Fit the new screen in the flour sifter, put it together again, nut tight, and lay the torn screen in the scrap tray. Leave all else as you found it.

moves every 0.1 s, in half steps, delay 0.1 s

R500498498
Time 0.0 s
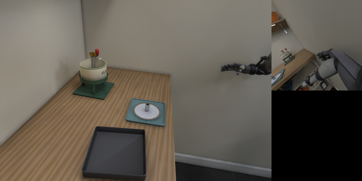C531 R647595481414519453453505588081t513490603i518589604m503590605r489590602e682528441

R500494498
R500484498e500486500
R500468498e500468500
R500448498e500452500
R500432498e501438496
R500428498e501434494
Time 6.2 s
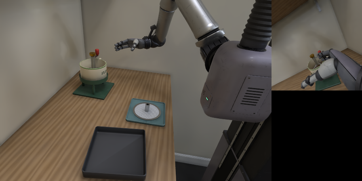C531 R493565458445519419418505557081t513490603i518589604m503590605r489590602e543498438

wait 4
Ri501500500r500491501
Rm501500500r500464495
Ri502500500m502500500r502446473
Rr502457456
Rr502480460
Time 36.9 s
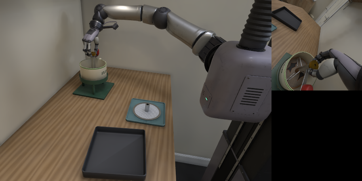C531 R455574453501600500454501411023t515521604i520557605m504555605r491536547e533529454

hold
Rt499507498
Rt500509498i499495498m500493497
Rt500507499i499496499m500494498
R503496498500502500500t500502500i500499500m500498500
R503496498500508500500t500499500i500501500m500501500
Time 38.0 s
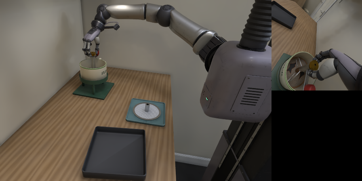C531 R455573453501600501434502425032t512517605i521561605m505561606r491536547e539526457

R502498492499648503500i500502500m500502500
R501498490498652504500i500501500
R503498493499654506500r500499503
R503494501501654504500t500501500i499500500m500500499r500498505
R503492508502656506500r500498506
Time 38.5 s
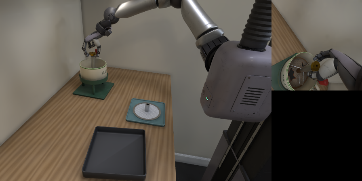C531 R455574451503600500401503512035t512515605i521563605m505563606r491535548e548506451

R501490509503656505500r500499505
R499492506505658504500r500500504
R497492499504656502500e414548358
R497496492504656502500e414576404
R498500489503654501500
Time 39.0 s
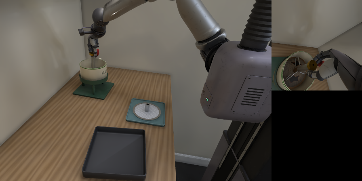C531 R456573454501600499450501587034t512516605i520563605m505563605r491534555e533497413

R498502487503652501500t501500500
R498504487500634500500t502501500
R501506487499610498500t502502500
R503506491499572498500
R506504491499540498500
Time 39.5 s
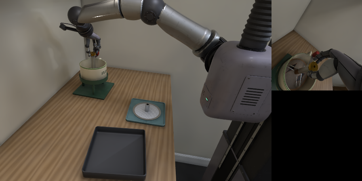C531 R455573454500600500546500589035t513515605i520563605m505563605r491534555e518517409

hold
hold
R502498496
hold
hold
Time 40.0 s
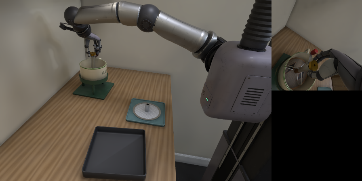C531 R455573453500600500556500583034t513516605i520563605m505563605r491534555e515523412

R501498497500498500500t500504500i500496500m500496500
R501498497500496500500t500505500i500495500
R501498497500494500500t500505500i500495500m500496500
R503498498500492500500t500500499i500495500m500496500
R503498498500492500500t500499500i500495500m500496500
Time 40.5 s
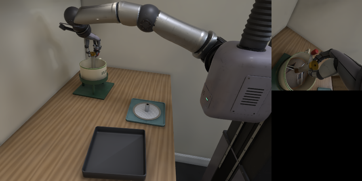C531 R455574453500600500554500584027t513519605i520558606m505559605r491534555e515523412

R503498498500486500500i500499500m500496500
R501496497500466500500m500495500
R501496497500438500500t500501500i500499499m501500500
R501496497500406500500t500506499i500495499m500499499
R502496496500378500500t501511498i499493499m500496498r500500498e568388483
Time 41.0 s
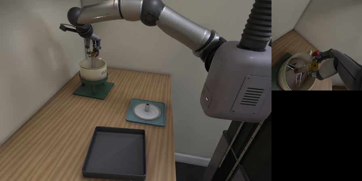C531 R455574453501600500536500593026t513518605i520556605m505556606r491534555e518517409

R502496496500362500500t501514497i499492499m500493498
R504496495498352501500i499493498m500494498r500500498
R504498495498348501500t500514497i499493498m500494498r500500498
R504498495498348501500r500500498
R504498495499348503500t499514497i499492498r500500498
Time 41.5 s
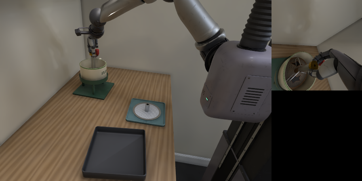C531 R455573453501600500457501590023t514519605i520555606m505554605r491534553e531498411

R503498493498348501500e594526716
R503498493498346501500t498512497r500500498
R503498493498348501500
R503496498498348504500
R504494502498350504500t504511498m500490497r500501498
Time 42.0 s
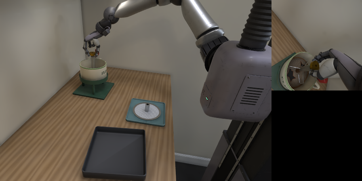C531 R455574452502600501400502502022t509521604i520554606m505557606r492534550e547503448

R505494504497350502500
R506496506497352502500t506514497i499494498m500492497r500501498
R507496503494368502500
R506496501495390503500
R506498498495426503500
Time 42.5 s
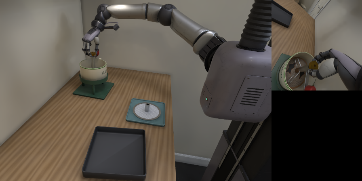C531 R455573453502600502434503425023t514520605i521555606m505555605r491535547e540525458

R506498498t499513497i498491498m500494498r500501499
Rt498509498i498493498m501496498
hold
Rm501494498
Rt500510498i499492498
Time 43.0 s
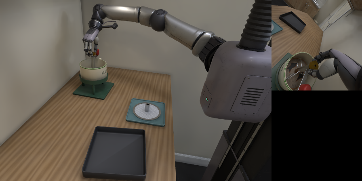C531 R455573453500600500461500408023t513520605i520555606m505556605r491536546e532530452

Rt500508498i499494498m500494498
R503496501502502499500t500503499i500498499m500498499
R503496501502508499500t500499500i500501500m500501500
R503498501502532499500t500498500i500502500m500502500
R504498499500560500500t500496500i499503500m500503500
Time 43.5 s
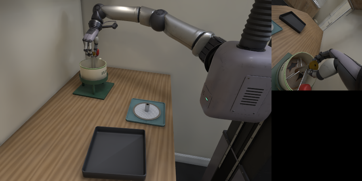C531 R455573453500600500460500408026t513519605i521557606m505557606r491536546e531530452

R504498499500596500500t500495500i499504500m500504500
R503498498501622502500t500497500i499506500m500505500r500499504
R501498494501638502500t500499500i499505499m500503499r500497505e588424523
R501498490499644503500t500501500i500502499r500498506
R501498490498646504500r500499505
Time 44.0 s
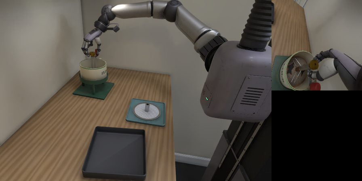C531 R455574453502600502411503454036t513515604i520564605m505563605r492534550e546521460

R503496493498646504500i500499500r500500504
R503494501499650506500
R504492507501652504500
R503490508503656505500i500499500
R501492504505656504500e412498311
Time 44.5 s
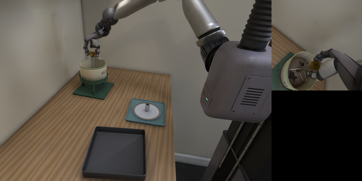C531 R456574452502600499412502547035t513516605i520563605m505563605r492534555e544497437

R497494499504656502500
R497498495504656502500
R497500492503656501500
R498502489501654502500
R498502487500638500500
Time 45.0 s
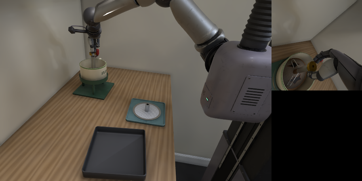C531 R456573454500600500485500599036t511515605i520563605m505563605r491534555e528502410

R501504487499616498500
R505506489498580497500t501502500
R506504491
hold
R504498495500506500500
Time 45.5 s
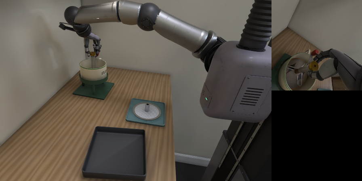C531 R455573453500600500554500584034t513516605i520563605m505563605r491534555e516522412

hold
hold
R502500499500498500500t500503500i500498500m500498500
R503498498500496500500t500505500i500496500m500496500
R502498496500494500500t500505500i500496500
R502498496500494500500t500500499i500496500m500496500
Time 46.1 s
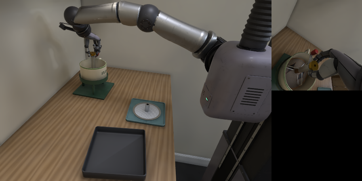C531 R455573453500600500555500583030t513518605i520561605m505561605r491534555e516523412

R503498498500492500500t500499499i500496500m500496500
R502498499500486500500t500499500i500501500m500496500
R501496497500464500500t500499500m500496500
R501496497500438500500i500499500m500501500e533426478
R501496497501406502500t500505499i500496499m500499499
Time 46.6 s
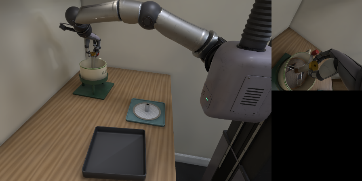C531 R455573453500600500548500588027t513518604i520559605m505556605r491534555e517520411

R503496498500380500500t500507499i500495499m500498499r500500497
R505498497500362500500t500507499m500497499
R507498496500352500500t500508499i500497500m500497499e585404544
R505498497500348500500t499509498m500496499r500500498
R505498497498348501500t498510498i499496499r500500498
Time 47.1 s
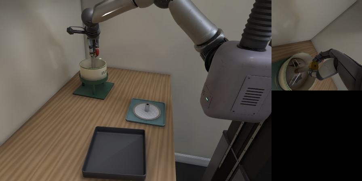C531 R455573453501600500476500597024t514519604i520556605m505556605r492534552e528501409

R505498497498346501500t498511498i499495499m500495499r500500498
R504500495498346501500r500500498
R504500495499346503500t497509498i499494498r500501498
R503498498499348503500i499493498m500493498r500501498
R503498501499350503500
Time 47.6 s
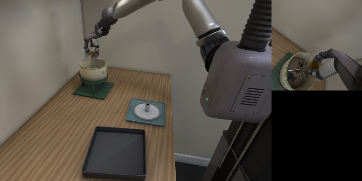C531 R455573452502600500405502531023t513521604i520557605m505558605r492534549e545498440

R503496505499350503500
R504496507497350502500t503510498i500497500r500501499
R506496508497352502500
R504498507494368502500
R504498502494390502500
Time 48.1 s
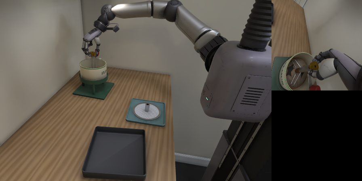C531 R455573452502600502421503438023t514520604i520555605m506556605r491536548e544522460

R503498501494426502500t497510497i499495498m499495498
hold
hold
R503498501
hold
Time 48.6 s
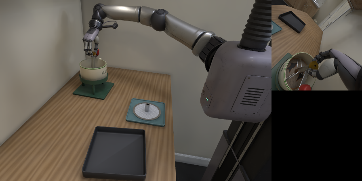C531 R455573453500600500461500408023t515520604i520556605m505556605r491536547e532530452

hold
R501498502502502499500t497507498i499496499m500496498
R501498502502508499500t499502500i500499500m500499500
R501498502502532499500t500499500i500501500m500501500
R501498502500562500500t500498500i500502500m500502500
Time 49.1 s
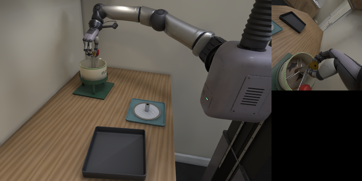C531 R455573453500600500460500408025t515519604i521556605m505557605r491536547e532530452

R504498502500598500500t500497500i500503500m500504500
R504498499500624500500i500503500e599444551
R505498497498638501500t500499500
R502500492499644503500
R501500490498646504500t500501500
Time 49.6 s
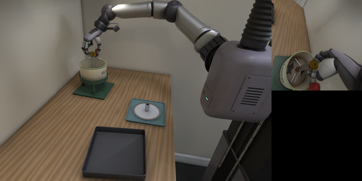C531 R455573453502600502411502454032t515517604i521561605m505561605r491536547e546521461

R501498494498646504500i500501500m500502500r500500501
R503496501498648504500t499500500r500499504
R504492507501652504500t498499500i499501500
R503492508502656503500i499501500r500499505
R501492504503658505500m501500500r500499504e413494313
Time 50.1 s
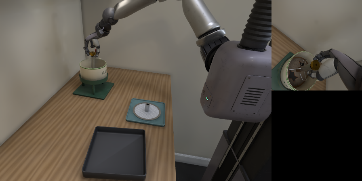C531 R456574452502600499412502547033t514517604i520562605m505563605r492535551e544498439

R497494499504656502500r500499504e414534353
R498496497504656502500
R499498491503656501500
R499500488503654501500
R498504487500638500500
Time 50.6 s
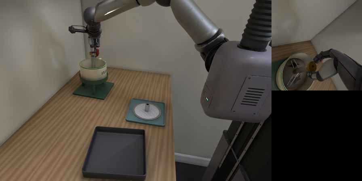C531 R456572454500600500485500599035t512514604i520562605m506563605r492534555e528502411

R499506488499616498500
R502506489499580498500t501503500
Rt500501500
hold
hold
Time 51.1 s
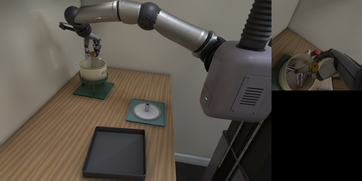C531 R455573453500600501554500584033t513517604i520562605m506563605r492534555e516522412

hold
hold
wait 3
R501498497
hold
hold
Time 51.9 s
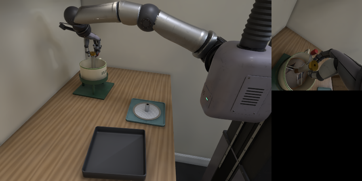C531 R455573453500600500556500583033t513517604i520562605m506563605r492534555e516523413

hold
hold
R503498498498498501500t500504500i500495500m500495500
hold
R503498498498496501500t500504500i500495500m500494500
R501498497500494500500t500499500i500495500m500494500
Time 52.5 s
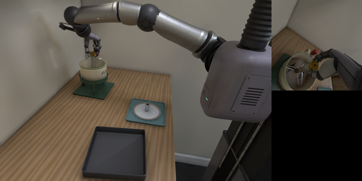C531 R455573453500600500555500583027t513519604i520559605m506559606r492534555e516523413

R501498497500490500500t500501500i500499500m500499499
R501498497500486500500t500506499i500498499m500498498r500500499
R502498496500464500500t501512498i499497499m499496498r500500497
R502496496500440500500t501513497i499495498m499494498e535426481
R503496498500406500500
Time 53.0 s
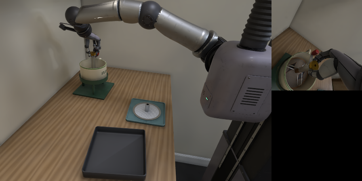C531 R455573453500600499548501588025t513520604i520557605m505557605r492534554e517520412

R503496498501380502500t500512497i500494499m500493498r500500498
R503496498501360502500r500500498
R503496498501352502500m500494498r500500498e585404544
R503496498500348500500
R502498496500348500500t499513497r500500498
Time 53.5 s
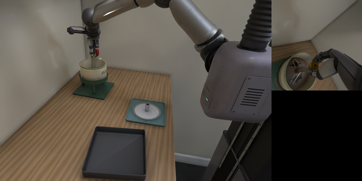C531 R455573453500600500476500597023t514520604i520556605m505556605r492534551e529501411

R504498495498348501500
R504498495498348501500
R503498493499348503500t498512497r500501498
R502498496498348504500
R502496499498348504500
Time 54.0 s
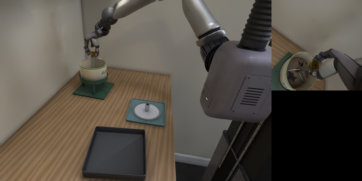C531 R455573452502600500405502532023t512522604i520557605m505558605r492534549e545498440

R502492503498348504500
R503490508498348504500t503511498m501492498r500501499
R502492506495352503500
R502492503495368503500
R503492501494390502500
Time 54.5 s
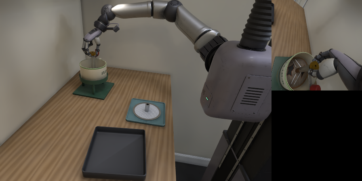C531 R455573452502600502422503438023t514521605i520555605m505557606r492536547e544523460

R503492501495428503500t497512497m500494498
R503494498496460501500
R503494498
hold
hold
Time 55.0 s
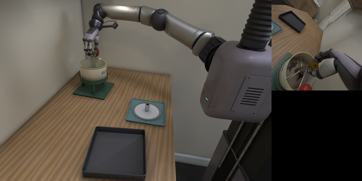C531 R455573453500600500460500408023t515521605i521556605m505557606r492536547e532530453

hold
R502498496500500500500t496511497i498494498m500493497
hold
hold
hold
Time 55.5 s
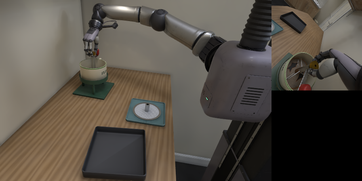C531 R455573453500600500462500408023t514521605i520556605m505557606r492536547e532530452

hold
R501498497500500500500
hold
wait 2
R500494500499504498500t498509497i500497499m500495498
R500492500497512499500t499503500i500499500m500498500
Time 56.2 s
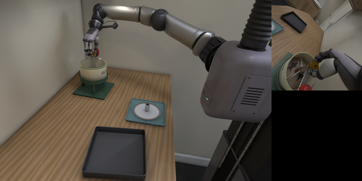C531 R456573452499600501462501407023t513520605i520555605m505557606r492536547e532530453

R500492500497534499500t500499500i500501500m500501500
R500492500497562499500t500498500i499502500m500502500
R503496501499596498500t500498500i500503500m500504500
R504498499499624498500t500497500i500504500m500505500
R505500497500640500500i500504500
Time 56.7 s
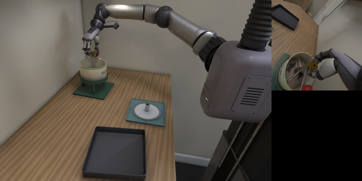C531 R455572453500600501440501420028t514518605i520558605m505559606r492536547e539526457

R503500493499646503500
R502500492498646504500i500501500m500501500r500499502
R501500494498646504500t499500500r500499504e488362374
R503498501498648504500r500498505
R504494507501652504500i500501500r500499505
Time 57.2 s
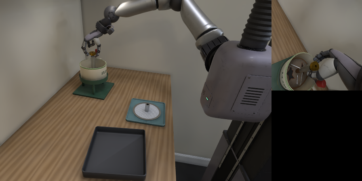C531 R455573452502600500400502500035t513515605i520562605m505563606r492535548e548506452

R502492506502654503500m500500499r500499505
R501492504504656502500
R497494499504656502500t500501500r500500502e413538352
R497498495504656502500
R497502492503656501500
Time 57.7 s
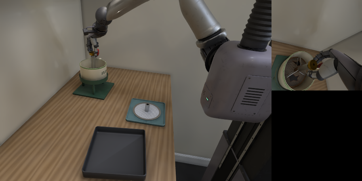C531 R456572454501600499446501584035t513515605i520563605m505563605r492533555e534496416

R499504488502654499500
R499504488500638500500
R501506487499616498500
R502506489499580498500t501502499
R506504491
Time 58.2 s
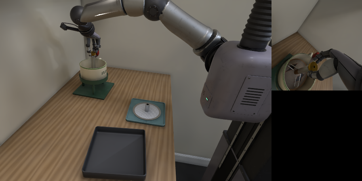C531 R455572454499600500532500595035t512515605i520563605m505563605r492534555e519515410

Rt500500499
Rt500499500
hold
hold
hold
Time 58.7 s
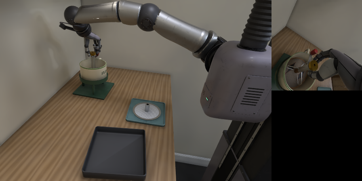C531 R455573453500600500556500583034t513516604i520563605m505563605r492534555e516523412

hold
R502498499500498500500t500504500i500495500m500496500
R502498499500496500500
Rt500504500i500495500m500496500
R501496497500494500500t500504500i500495500m500496500
R502496496500492500500t500499500i500495500m500496500
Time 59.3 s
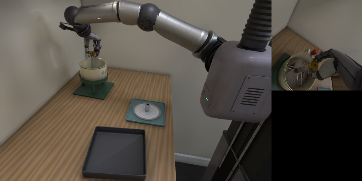C531 R455573453500600500554500584027t513519604i520558605m505559605r492534555e516523412

R502496496500486500500i500501500m500496500
R502498496500464500500t500504499i499498499m500499499
R501498497500438500500t500511498i499496499m500498499r500501498
R501496497501406502500r500500497e554400476
R503496498501380502500
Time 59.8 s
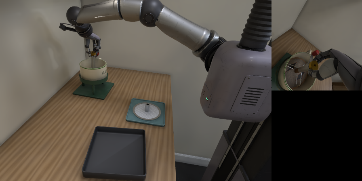C531 R455573453500600499541500591025t513519604i520557605m505557605r492534555e518517410

R503496498500362500500i500495499m500497499r500500498
R503496498500352500500m500496499r500500498
R503498498500348500500t501511498i499495499r500500498
R502498496498348501500t501512497i499494498r500500498e587446627
R502498496498348501500t500513497m500496498r500500498
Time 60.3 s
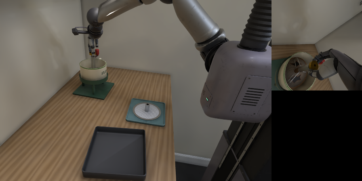C531 R455573453501600500458501591024t513520604i520556605m505556605r492534551e532498412

R501500494498348501500i499493498r500501498
R500498493498346504500i499492498r500501498
R501498494498346504500t499510497m500494498
R502496499498348504500
R502494503498350504500t504510498r500501499
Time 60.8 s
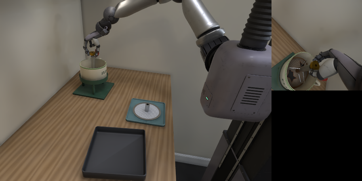C531 R455573452502600500401502512023t510522604i520556605m505558605r492535548e547503448

R503492505498350504500
R503492505497352502500t504513497i500496499m500495499r500501499
R505492504495368503500
R503492501494390502500
R504494499494426502500
